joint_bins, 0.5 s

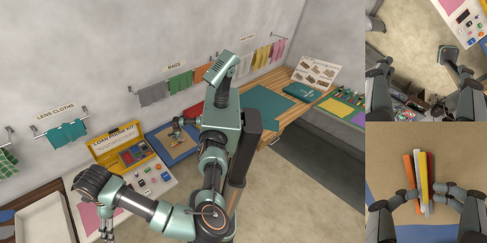R joints -6 16 83 16 -77 44, 373 -342 802, 1 0 -100, 70 -71 0, 24, tips 0 -21 129, 12 20 130, -12 20 131. L joints 19 106 100 -71 106 -80, 373 520 1396, 0 0 -100, 0 -100 0, 126, tips 0 75 145, 12 -74 147, -12 -74 147. Torso joints 894. Base. Camera 88 717 2072, 15 -71 -69, -98 -18 -3

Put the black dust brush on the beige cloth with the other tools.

97 159 173 156 116 138 49 128 128 128 128 128 128 128 128 128 128 128 128 128 128 128 255 128 128 128 128 128 128 128 128 128 128 128 128 128
